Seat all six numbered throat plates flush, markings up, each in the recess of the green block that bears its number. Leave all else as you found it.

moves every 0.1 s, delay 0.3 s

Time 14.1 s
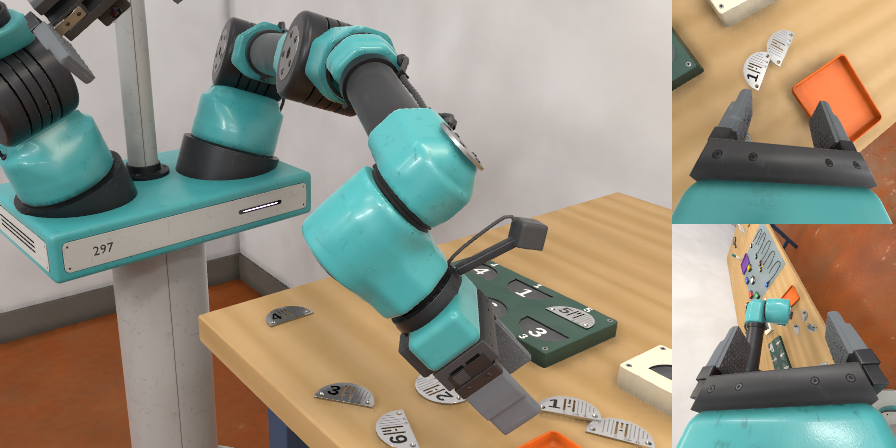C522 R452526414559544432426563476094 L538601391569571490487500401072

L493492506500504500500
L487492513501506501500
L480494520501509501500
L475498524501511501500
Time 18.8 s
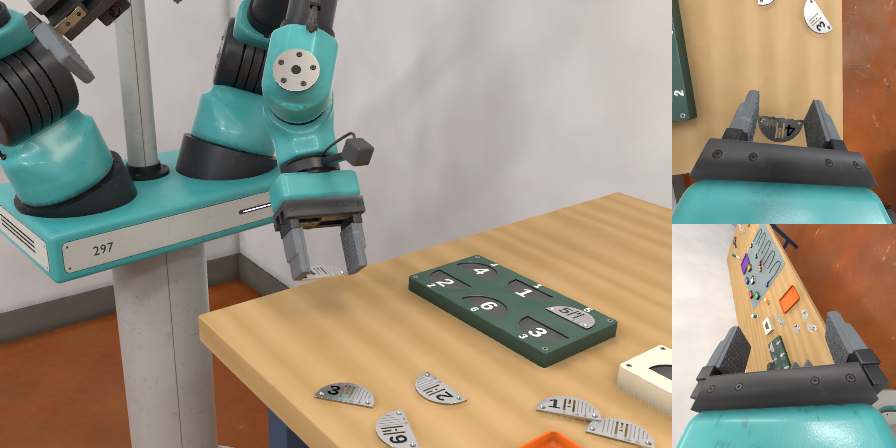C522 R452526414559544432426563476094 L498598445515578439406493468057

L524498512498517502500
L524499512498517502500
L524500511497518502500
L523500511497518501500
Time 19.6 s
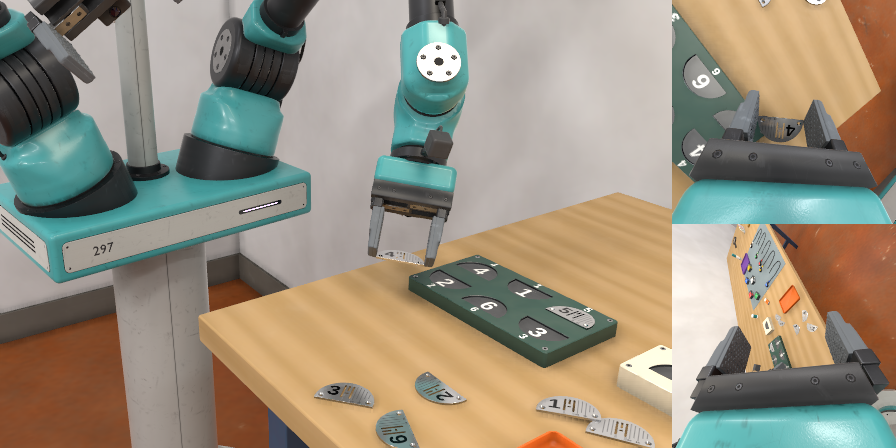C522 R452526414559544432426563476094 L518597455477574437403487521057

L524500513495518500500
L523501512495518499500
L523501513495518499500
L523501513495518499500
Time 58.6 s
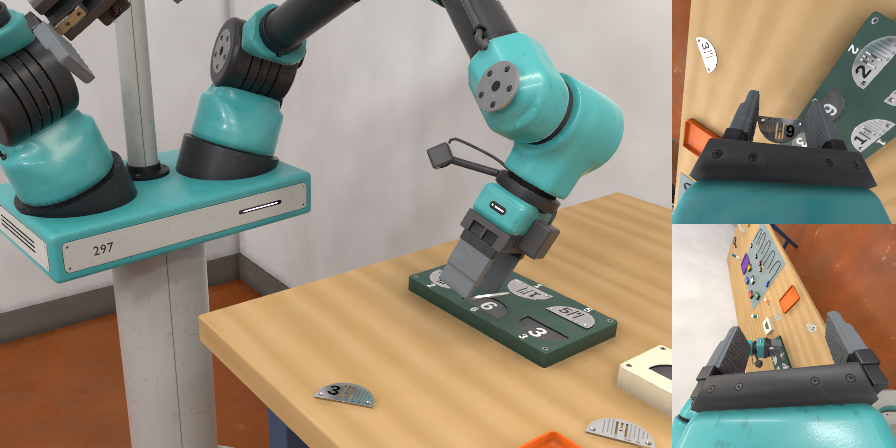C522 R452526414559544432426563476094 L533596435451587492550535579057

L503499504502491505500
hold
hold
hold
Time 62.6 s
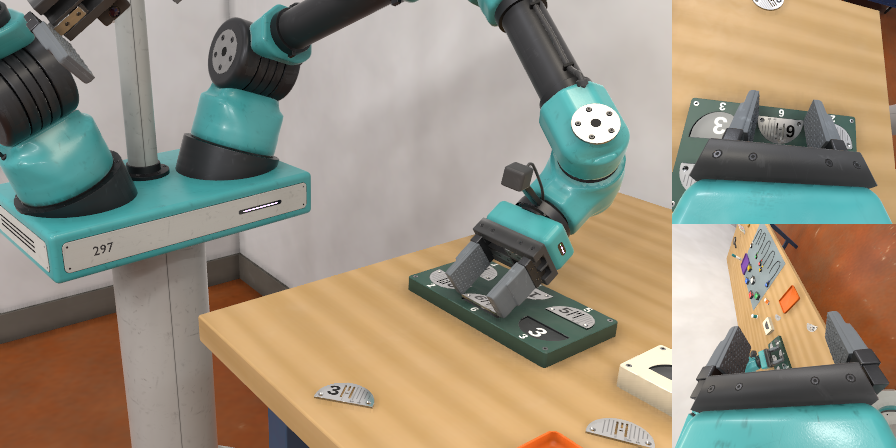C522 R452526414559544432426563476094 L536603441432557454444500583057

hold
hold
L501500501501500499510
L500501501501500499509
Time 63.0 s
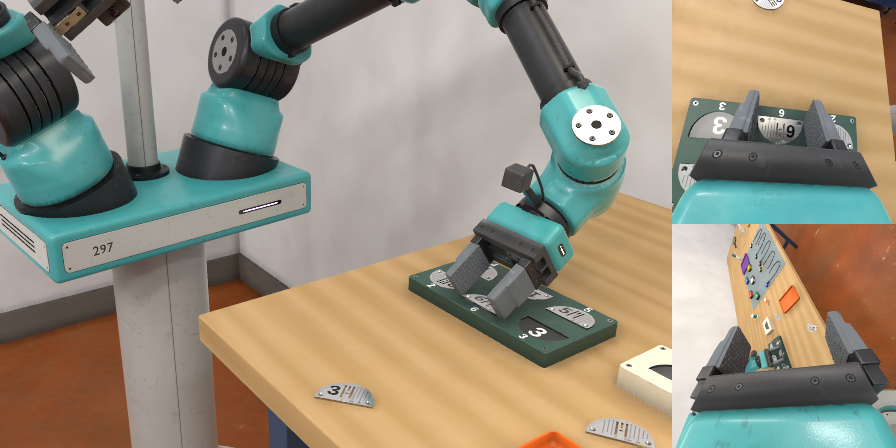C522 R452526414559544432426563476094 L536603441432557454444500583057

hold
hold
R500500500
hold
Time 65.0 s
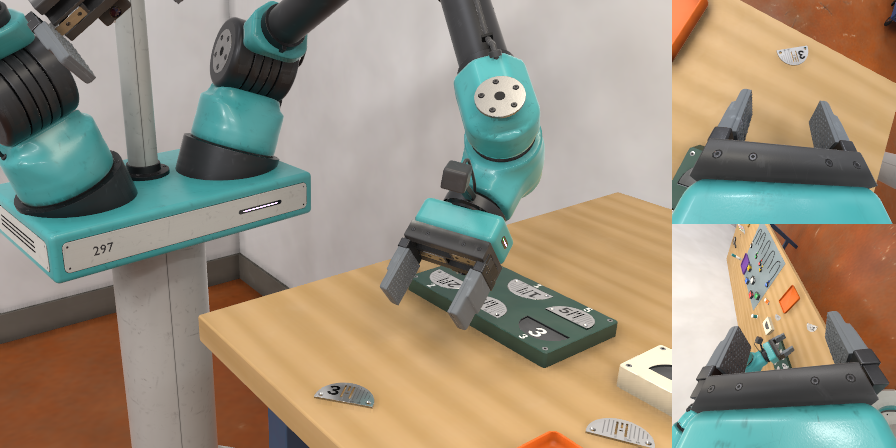C522 R452526414559544432426562476094 L516598420456565438418499558072

L475508473503486498500
L481508480502490498500
L488505487501493499500
L495503494
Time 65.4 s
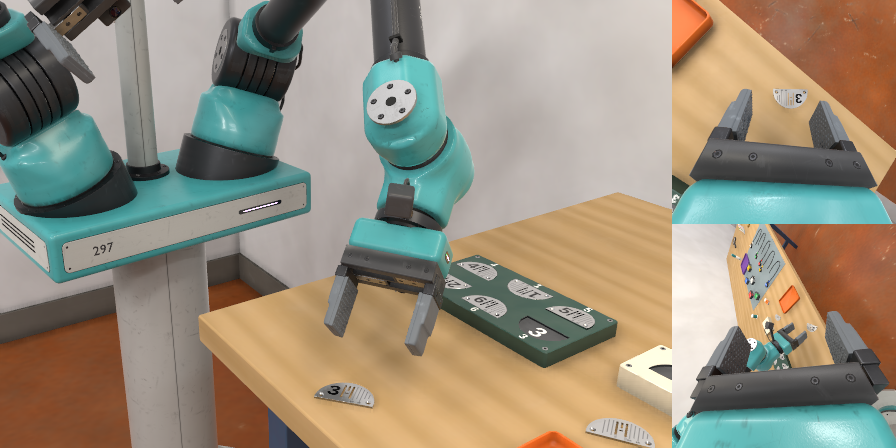C522 R452526414559544432426562476094 L504600406473570434407499537072

hold
hold
hold
L500506498
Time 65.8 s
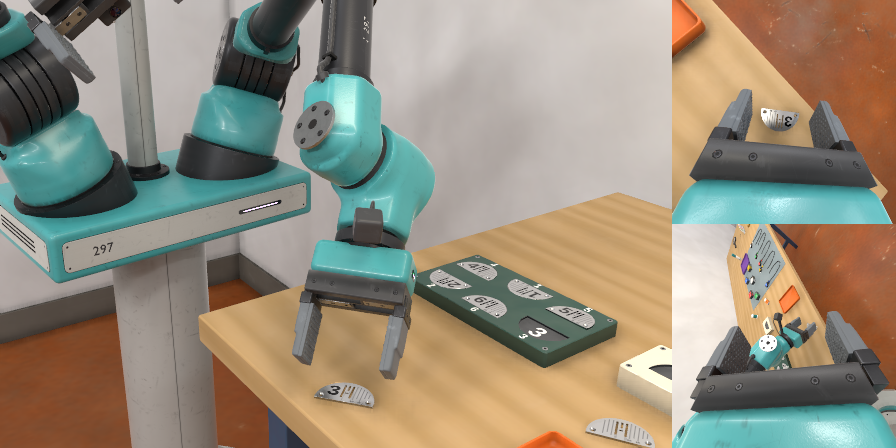C522 R452526414559544432426562476094 L499602401480572433404500529072

L499512496
L499514495
L499512496
L500509498
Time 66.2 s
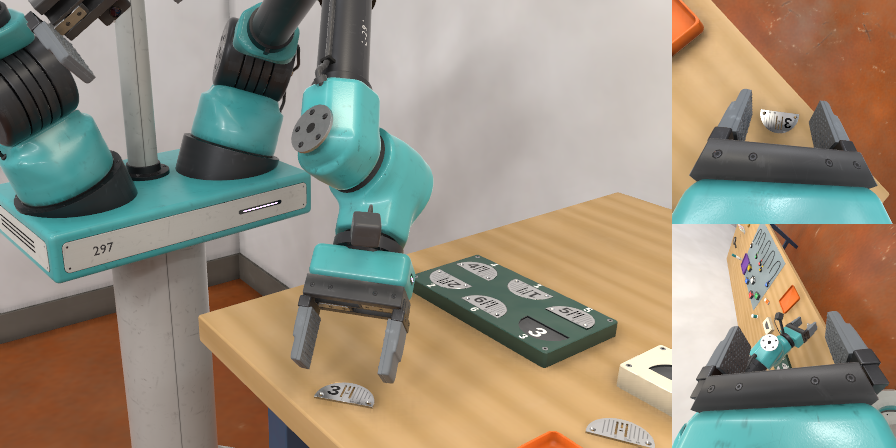C522 R452526414559544432426562476094 L499604400480572433404500529072

L500507499
L500504500
L500502500
hold
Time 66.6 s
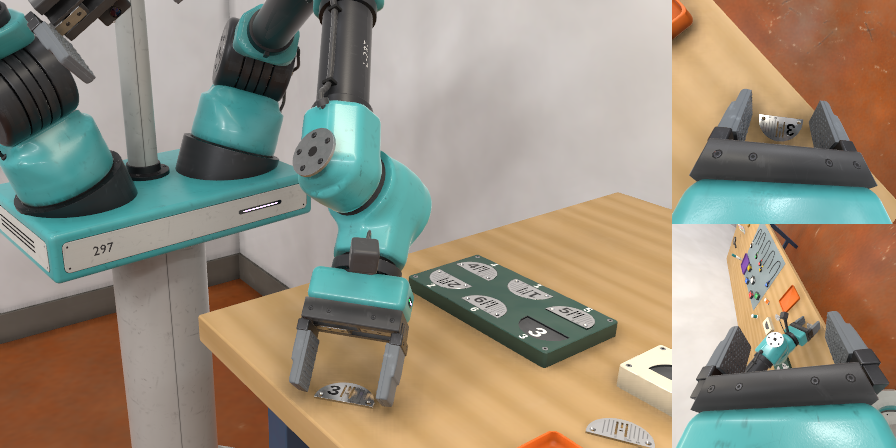C522 R452526414559544432426562476094 L499608399480572433404500529072

L500501500501500500474
hold
hold
L499501500
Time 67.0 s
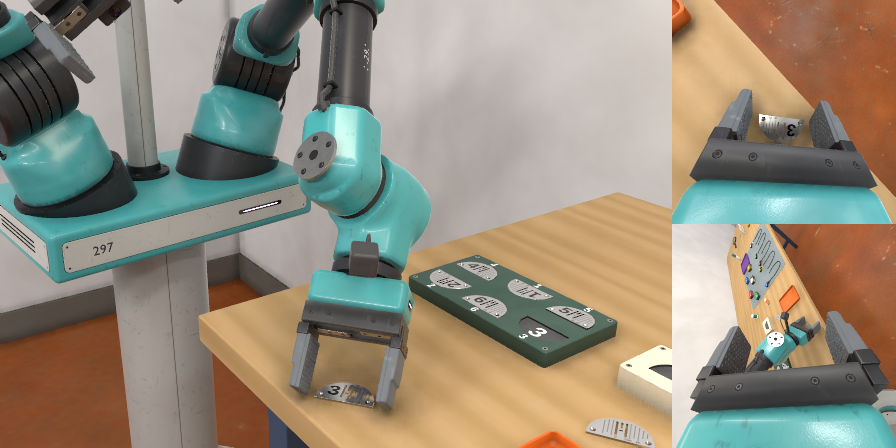C522 R452526414559544432426563476094 L499609399480572433404500529071

hold
hold
hold
hold
L499495500499500500500
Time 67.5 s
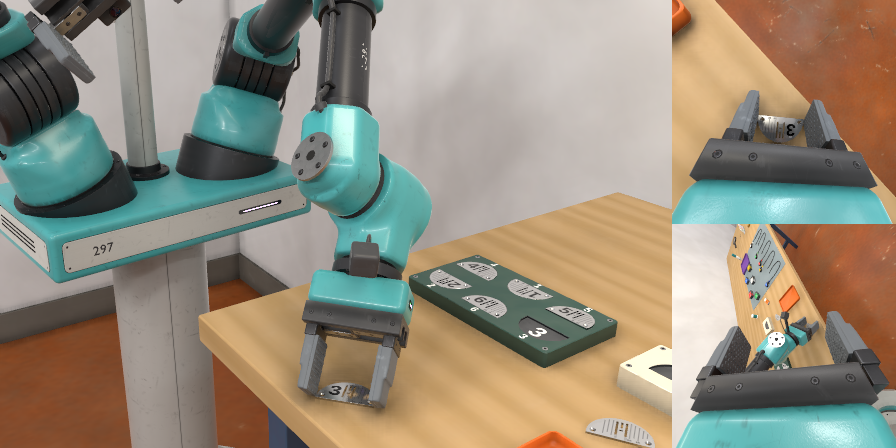C522 R452526414559544432426563476094 L499609399480572434404500529057

L500488500498500500500
L502479501497498500500
L505477502496495500500
L508479504496492501500
L511485505496489501500
L512491505496487501500
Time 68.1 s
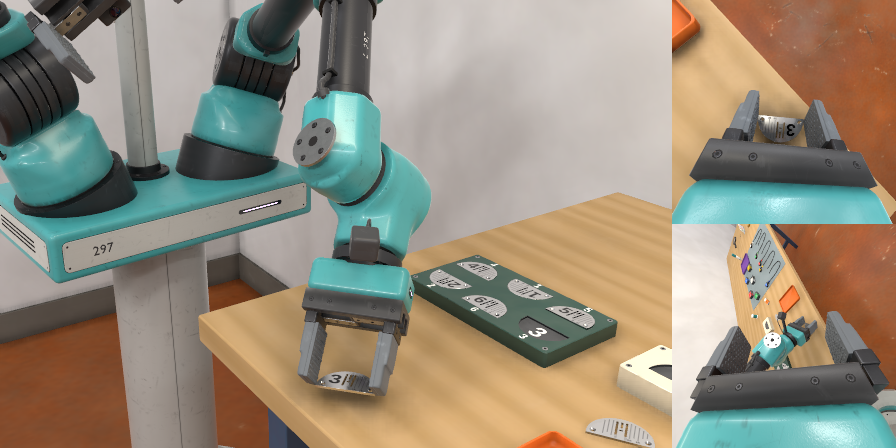C522 R452526414559544432426563476094 L500603400482570431404501527057

L512497505496487501500
L512500506496486501500
L513500506497486500500
L512500507497486500500
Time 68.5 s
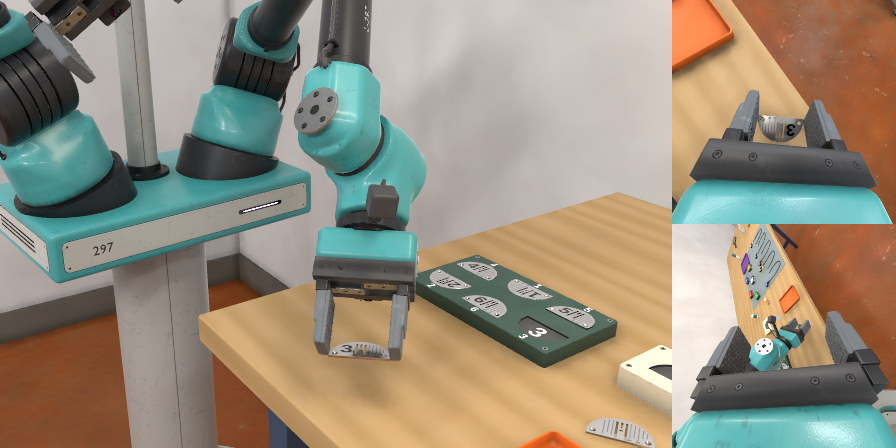C522 R452526414559544432426563476094 L504597402493565425401501510057

L512500506497486500500
L511500506498486499500
L512501506498486499500
L512500506498486499500
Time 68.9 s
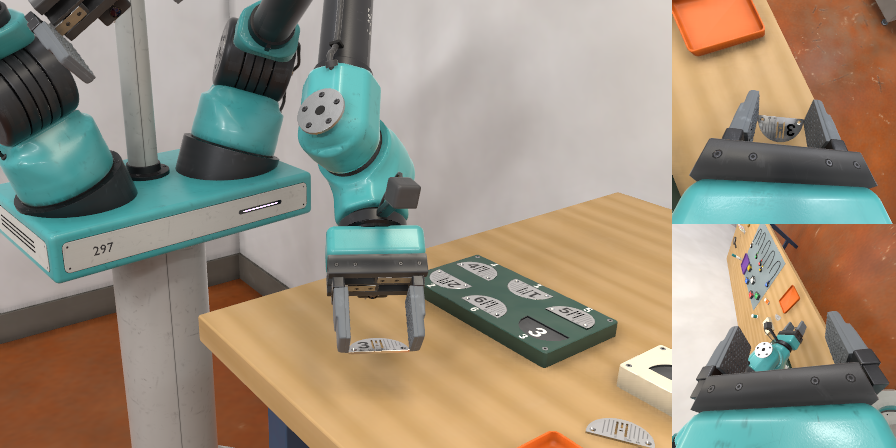C522 R452526414559544432426563476094 L510597404509561421401500489057

L512500506498486499500
L512500506498486499500
L512500506498485498500
L511500506498485498500
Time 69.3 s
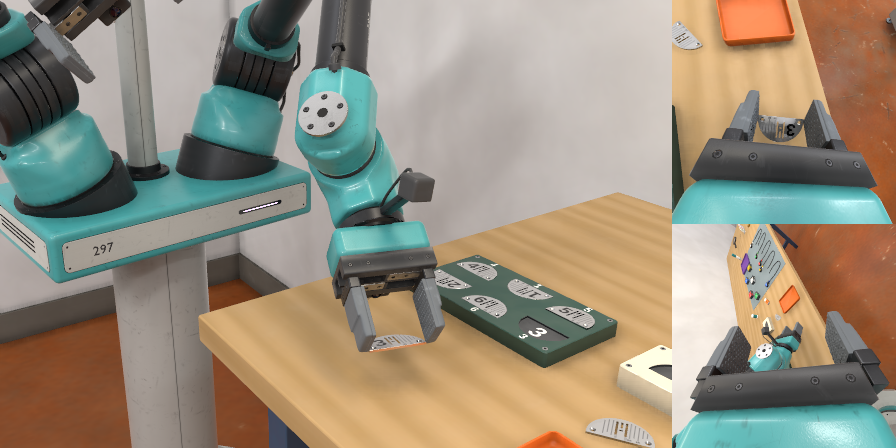C522 R452526414559544432426563476094 L515597407526558423405501468057

L511500506499485498500
L512500506499485498500
L512499507499485498500
L511499507499485498500
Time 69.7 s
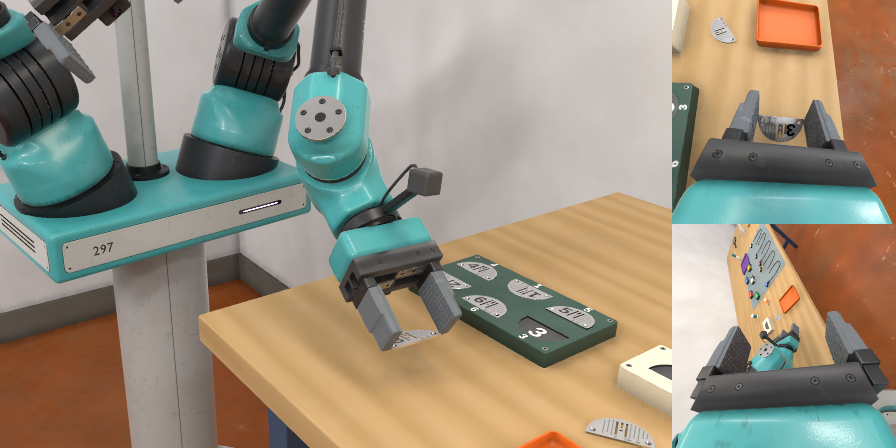C522 R452526414559544432426562476094 L520597410544556429414502448057

L511500506499485498500
L512500506499485498500
L512500506499484498500
L511499506499484498500
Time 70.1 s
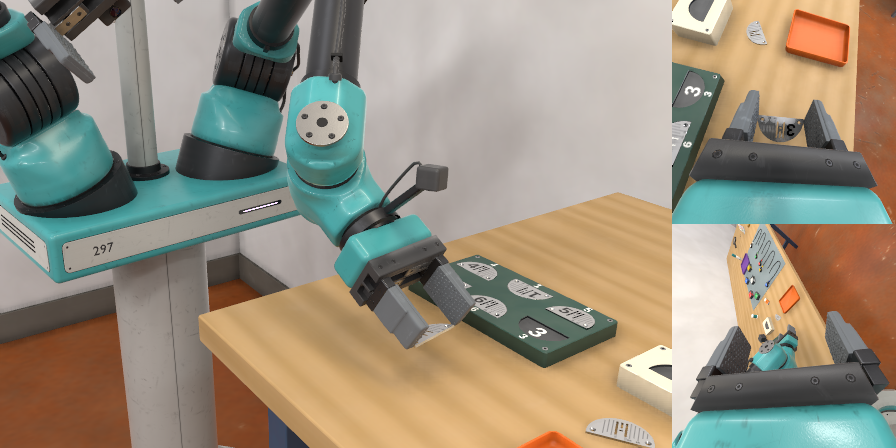C522 R452526414559544432426562476094 L525597413560553440428503430057

L511500507499484498500
L511500507499483499500
L511500506500483499500
L511500506500483499500
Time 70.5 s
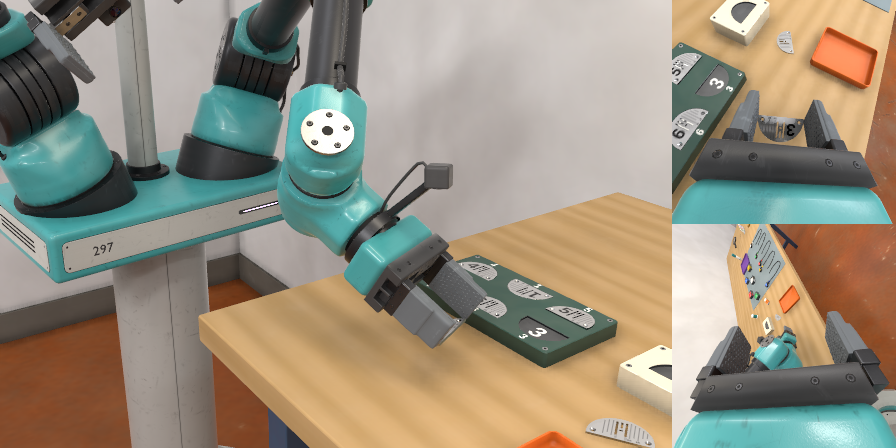C522 R452526414559544432426562476094 L530596415574550456447504416057

L511501507499483499500
L511500507499483499500
L511500507499483499500
L511500507499482500500
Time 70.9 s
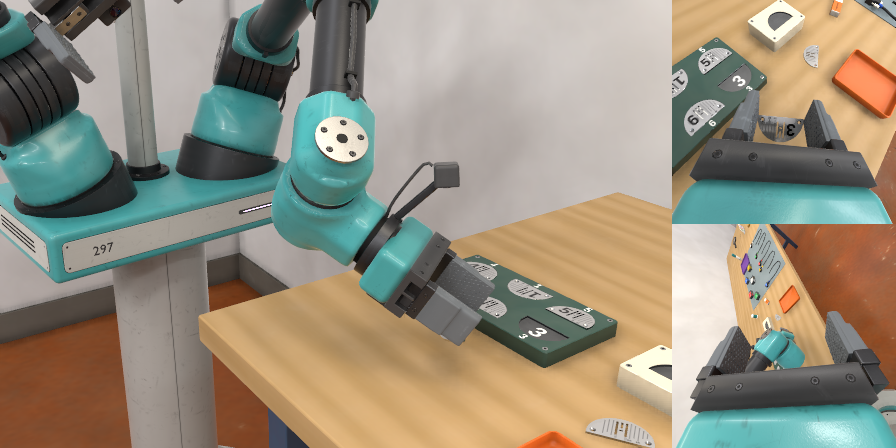C522 R452526414559544432426562476094 L534597418584549475470504405057

L511500507499482501500
L511500507499482501500
L511500507499482501500
L511501507499481501500
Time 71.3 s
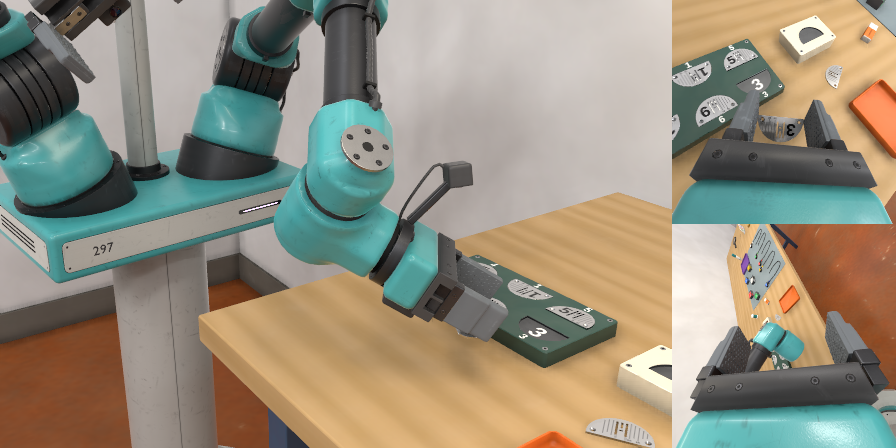C522 R452526414559544432426562476094 L539597422587549498496503400057

L511500507499481502500
L511500507498481503500
L511500507498481503500
L510501507498482503500
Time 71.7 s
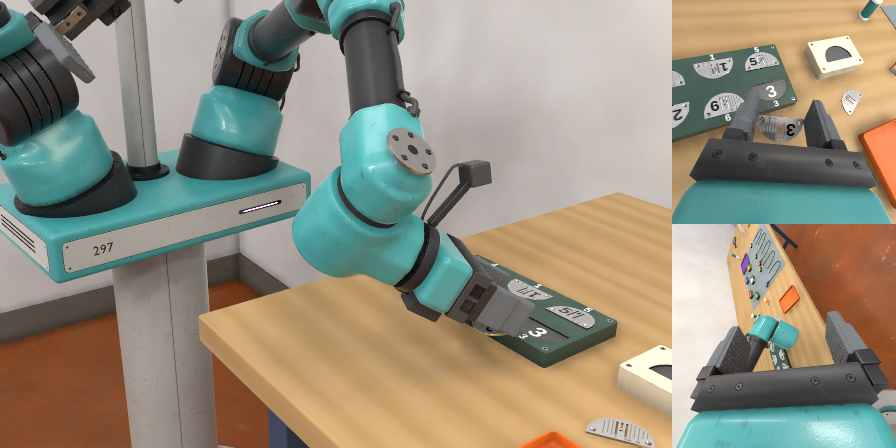C522 R452526414559544432426562476094 L544597425584550521524501403057

L509501506498484503500
L507500504498489503500
L504501503499493502500
hold
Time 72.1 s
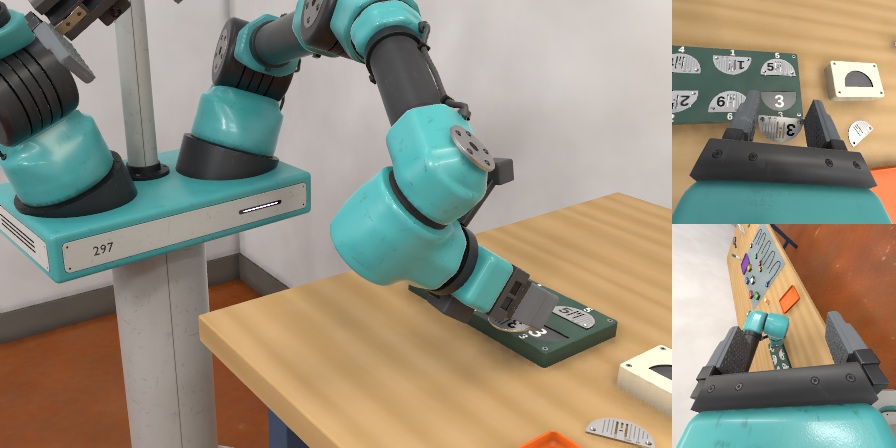C522 R452526414559544432426562476094 L548597428573555541549500413057

L501500500500499500500
hold
hold
L506503504500501500500
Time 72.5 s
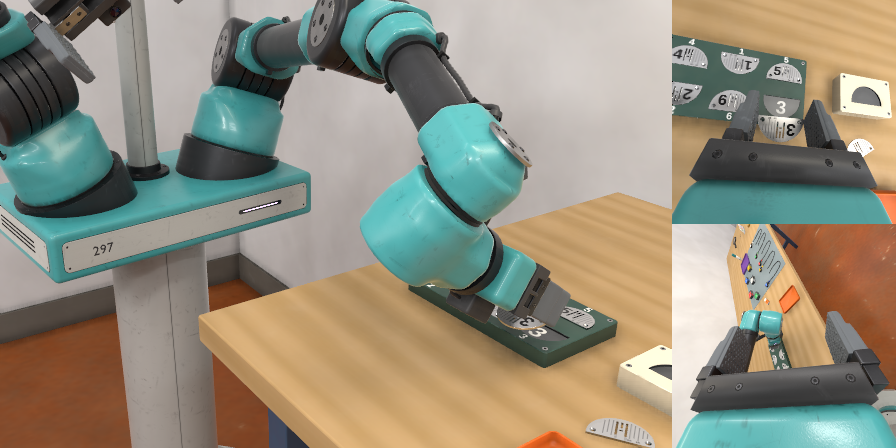C522 R452526414559544432426563476094 L550597429567557547557500418057

L513506508500502500500
L517508511500502500500
L517509512
L514509510
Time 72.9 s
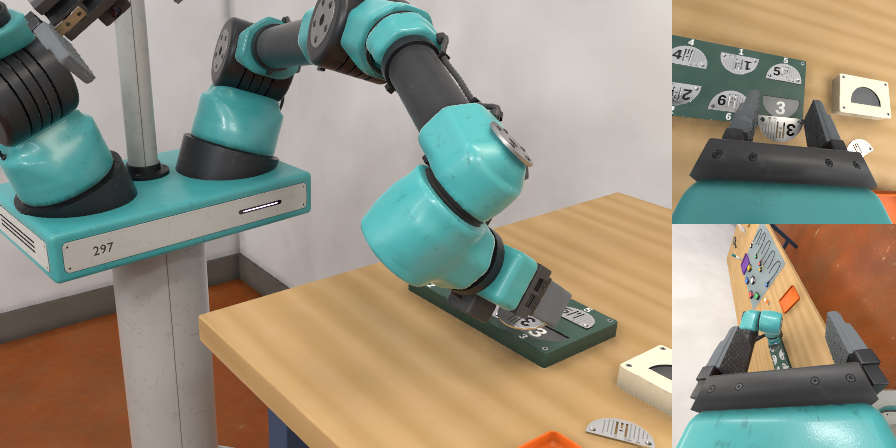C522 R452526414559544432426563476094 L552598430568557546556500417057

L509509506
L503507502
L500504500
L498501498
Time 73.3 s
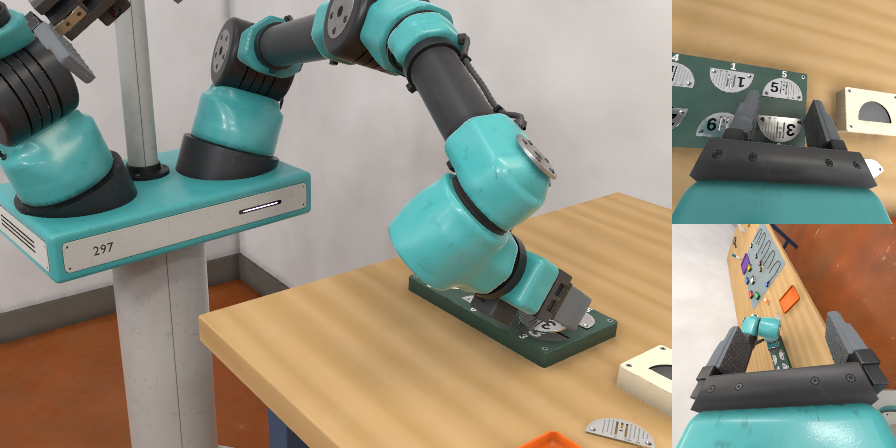C522 R452526414559544432426563476094 L558602434568557545555500416057

L496501497
L495501497
L496501497
hold
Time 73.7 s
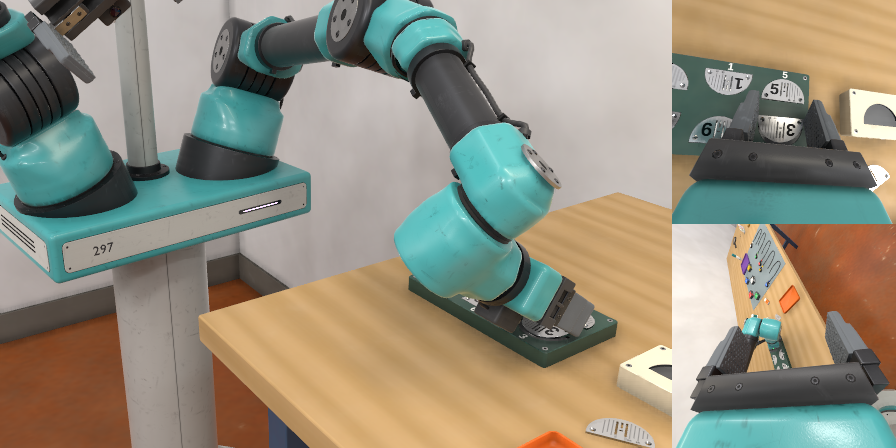C522 R452526414559544432426563476094 L558603434568557545555500416057

L498501499
hold
hold
hold
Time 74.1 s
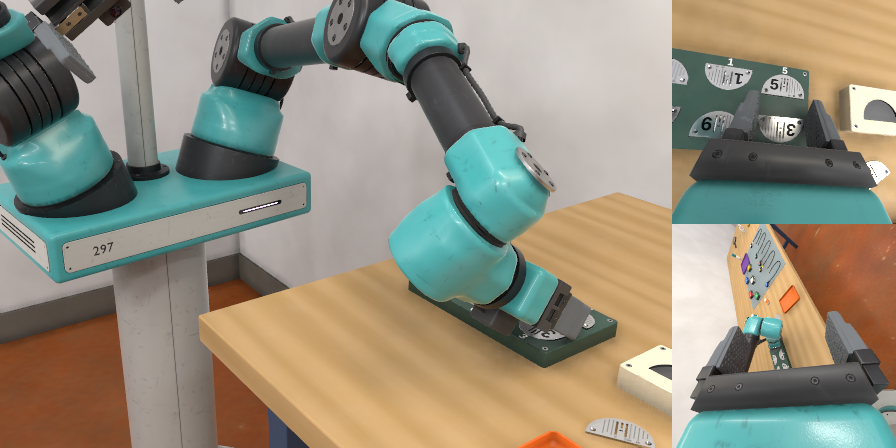C522 R452526414559544432426562476094 L557603433569557545555500416057

L499500500500500501510
L500500501500500501509
hold
hold
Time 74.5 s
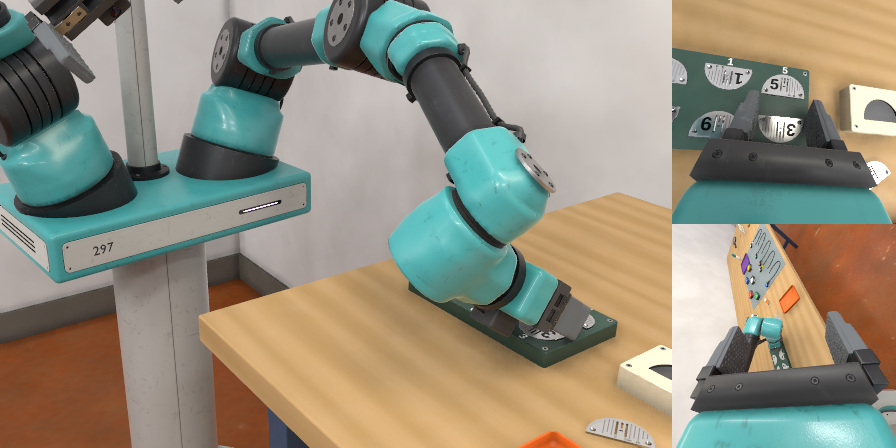C522 R452526414559544432426562476094 L557603433569557545555500416057

R500500500 L500500500
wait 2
L500491500500500500494
L499481501
L497472505
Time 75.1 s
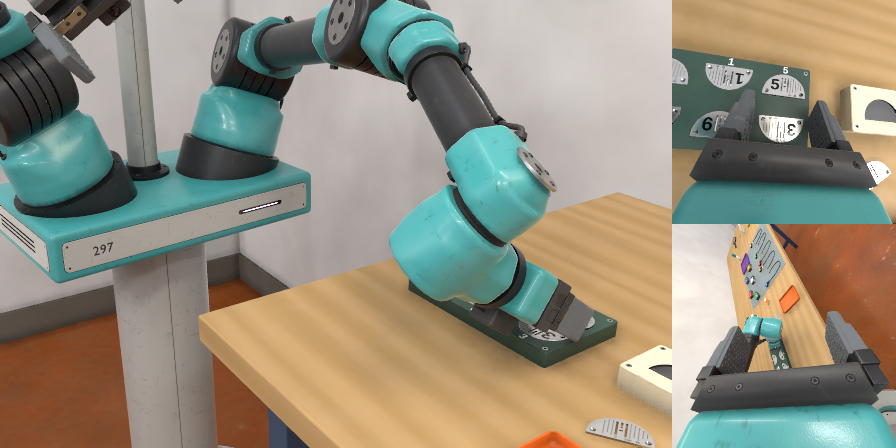C522 R452526414559544432426563476094 L557603434568557545555500416066

L494467511
L490464518
L487465524
L485470527
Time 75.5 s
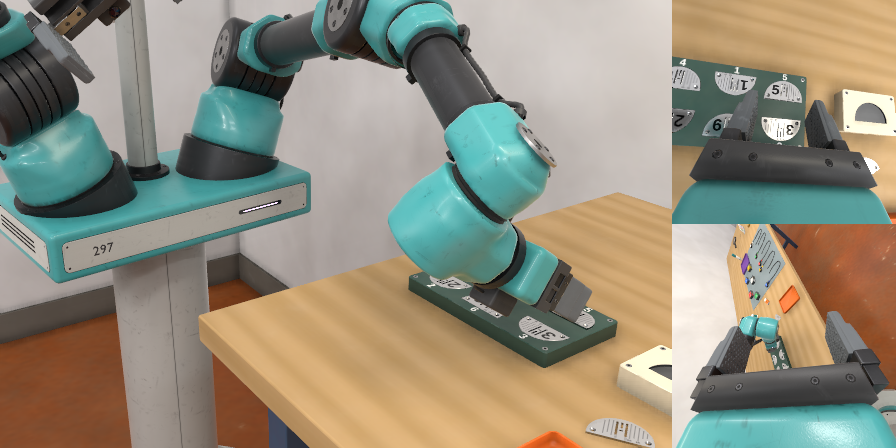C522 R452526414559544432426563476094 L556594435568557545555500416060

L484477528
L485487527
L486495524
L490500517
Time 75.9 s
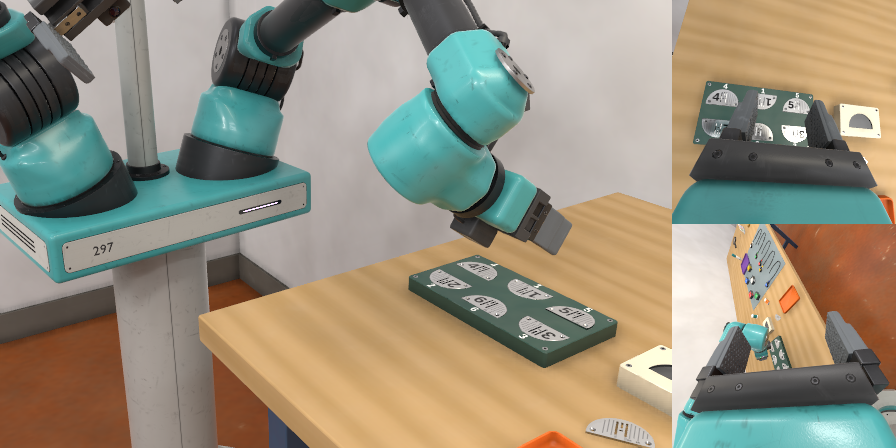C522 R452526414559544432426563476094 L550581446569557545555500416060

L494500510
L497501505
hold
hold
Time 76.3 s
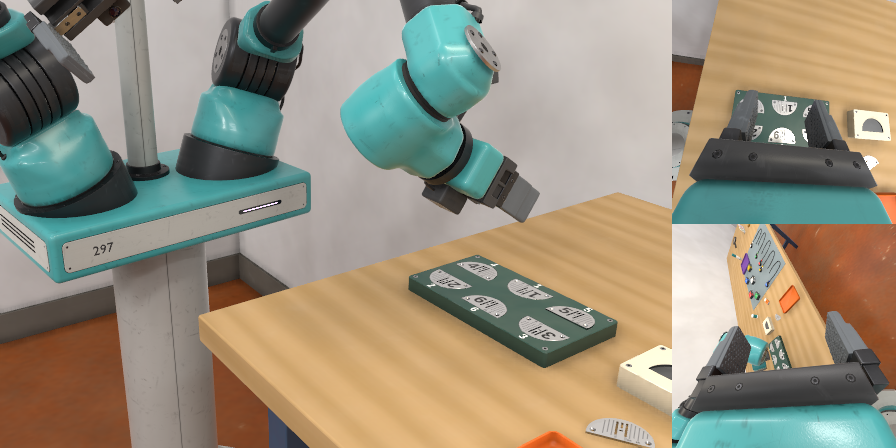C522 R452526414559544432426563476094 L545578455568557545555500416060

hold
L504504497499500501462
L508510494498500502500
L516518488497499504500
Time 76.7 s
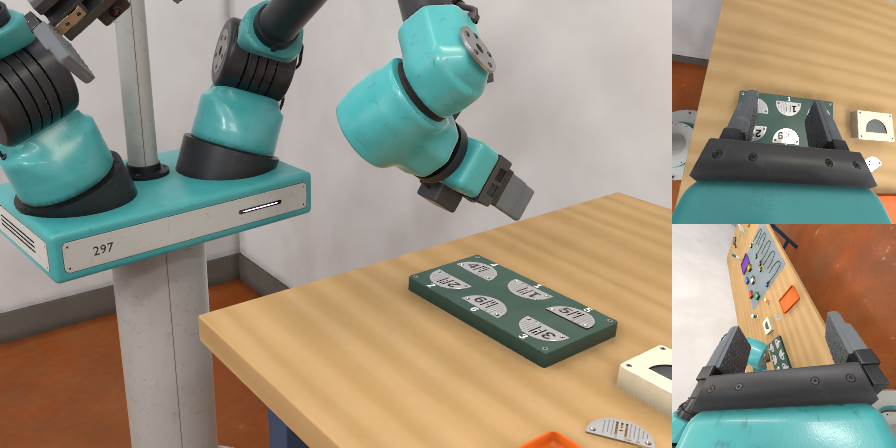C522 R452526414559544432426563476094 L544578455568557545555500416060

L522525483497499506500
L527530481496499507500
L528532479495499507500
L528532479495499507500
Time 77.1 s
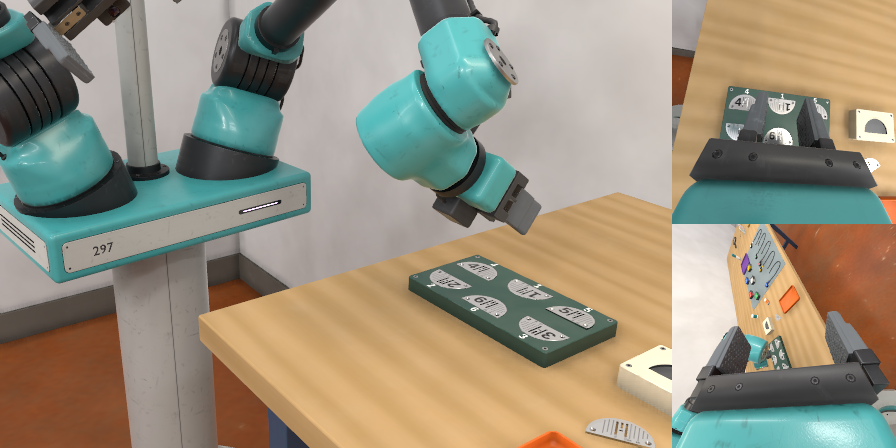C522 R452526414559544432426562476094 L551586450564563544556500417029

L525529482495499506500
L519521487496500504500
L512513491498500503500
L505507495
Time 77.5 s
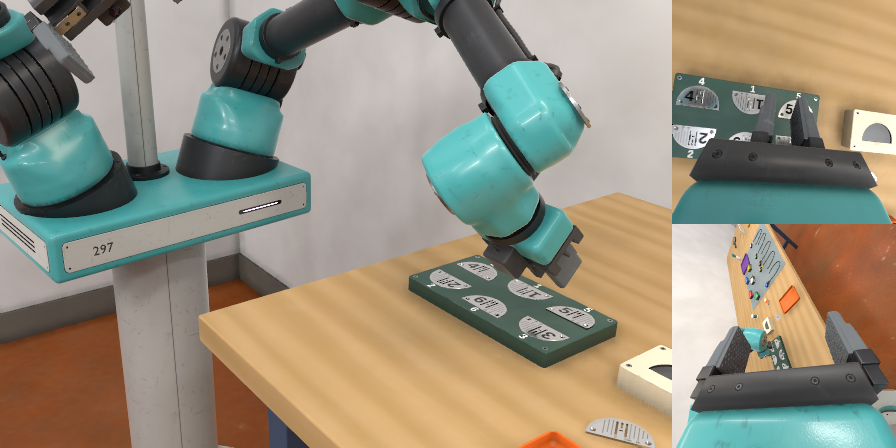C522 R452526414559544432426562476094 L562598442557572540558500418022

L502506499
L500504500
L500504500
L500503500
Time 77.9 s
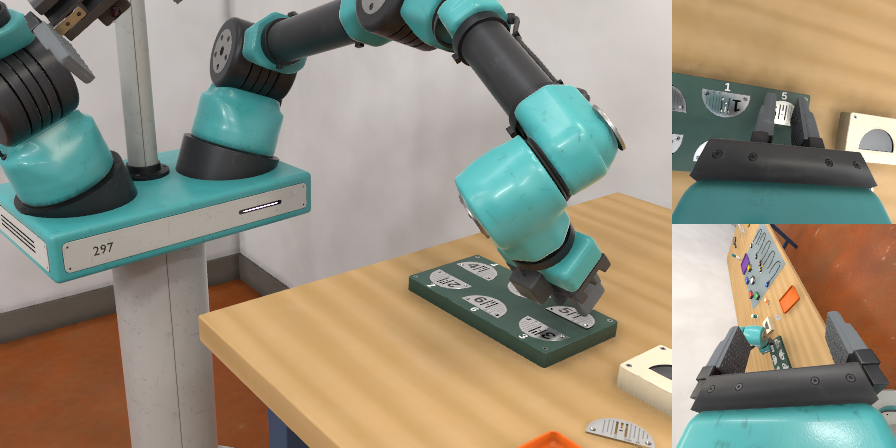C522 R452526414559544432426563476094 L566603440555574539558500418022

hold
L501501501
L501501501
L501501501
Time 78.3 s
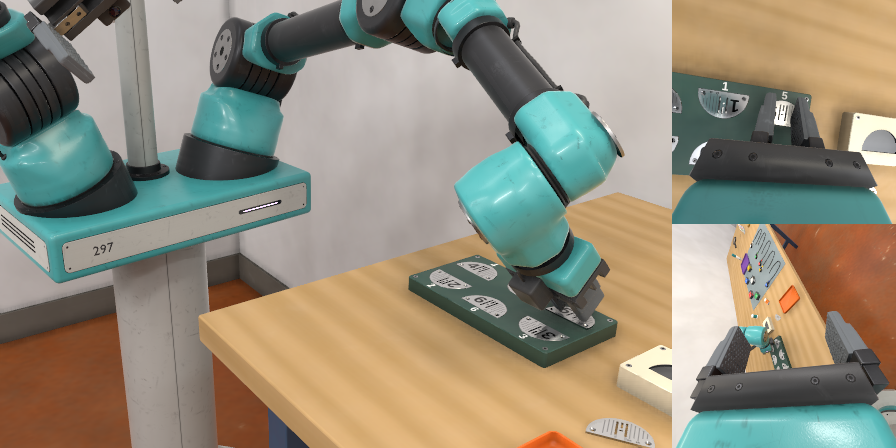C522 R452526414559544432426563476094 L566604440555574539558500418022

L501501501499499500500
L501501501
L501502501500499500500
hold
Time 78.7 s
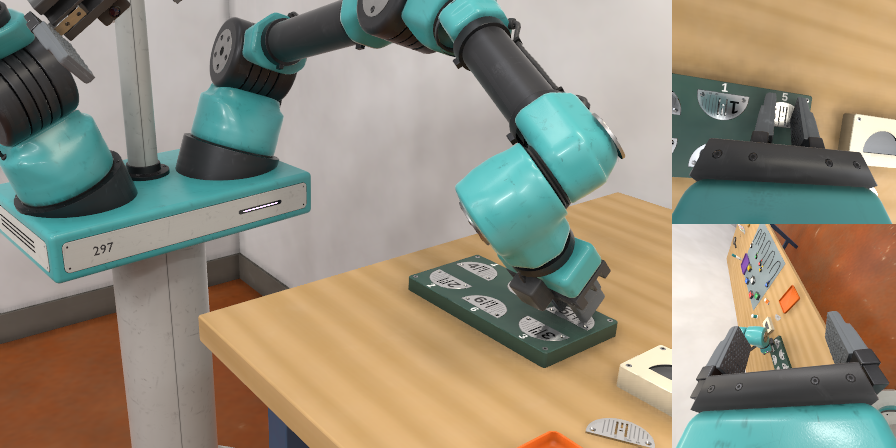C522 R452526414559544432426563476094 L566604440555574539558500419022

hold
hold
L500492500500500500538
L500482501
L497471505
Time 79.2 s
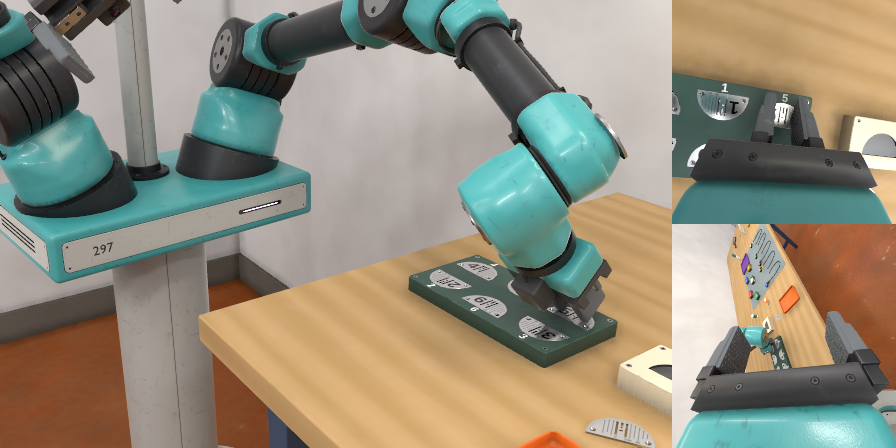C522 R452526414559544432426563476094 L566604440554574539559500419022

L493467511
L489465517
L485466523
L483470526
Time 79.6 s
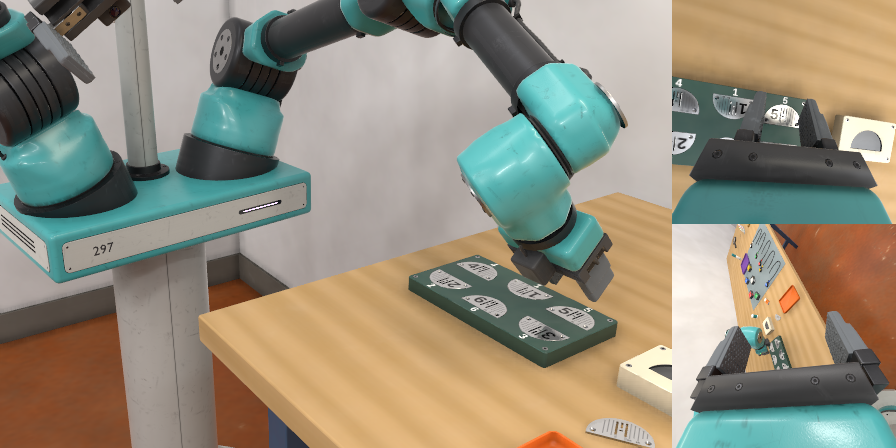C522 R452526414559544432426563476094 L564592444554574539559500419056

L483476527
L484487526
L485495523
L489500517
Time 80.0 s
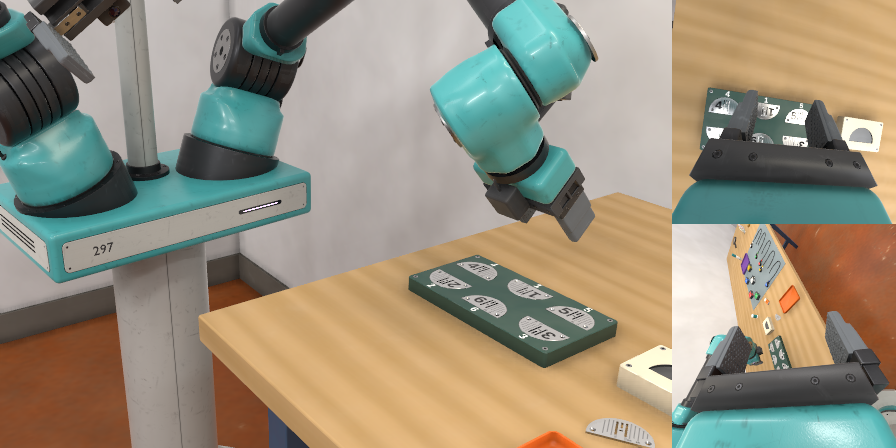C522 R452526414559544432426563476094 L558581453555574539558500419060

L493500510
hold
L499500501
hold
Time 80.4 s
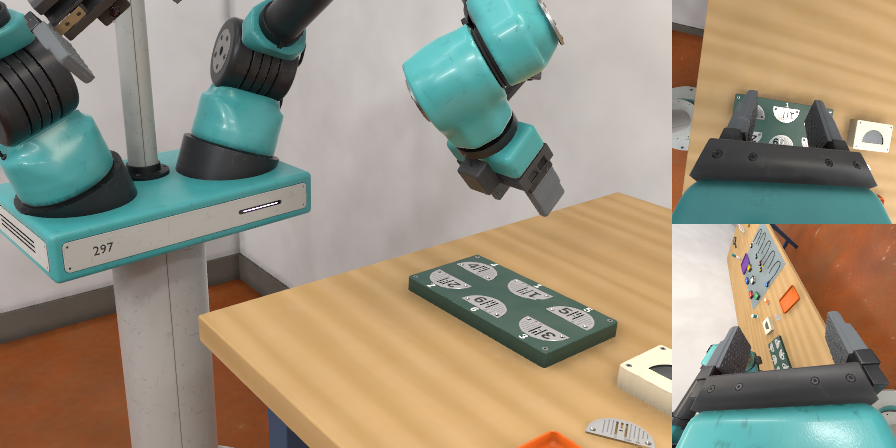C522 R452526414559544432426563476094 L553580461554574539559500419060

hold
hold
hold
hold
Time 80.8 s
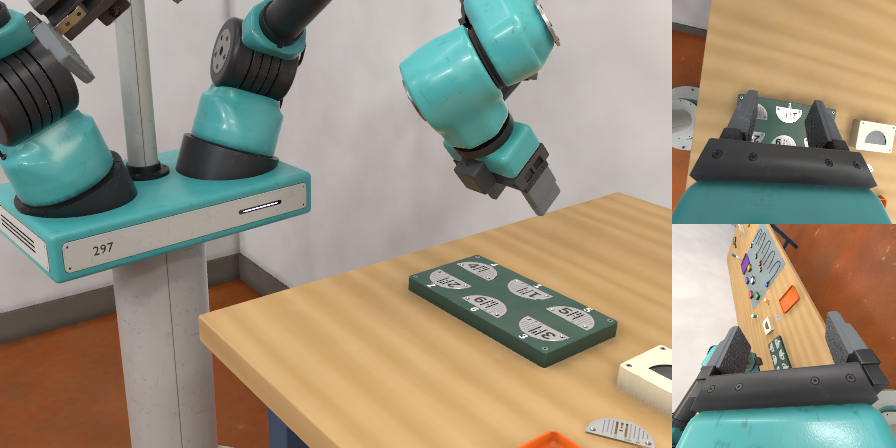C522 R452526414559544432426563476094 L553580461554574539559500419060

hold
hold
hold
hold
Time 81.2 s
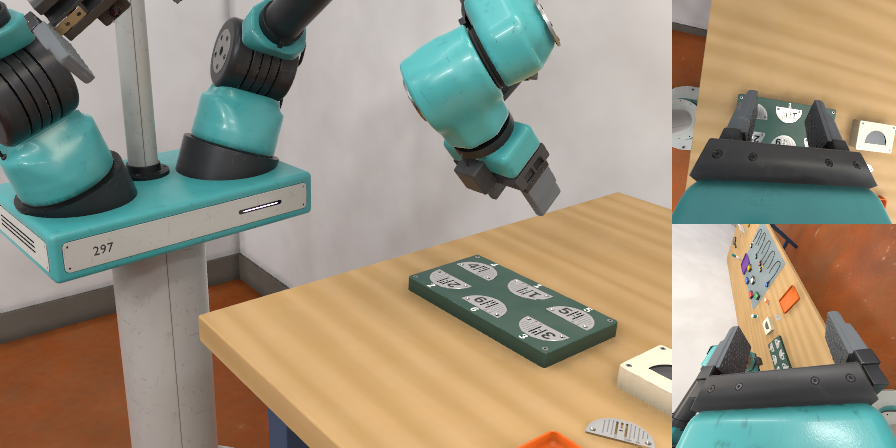C522 R452526414559544432426563476094 L553580461554574539559500419060

done
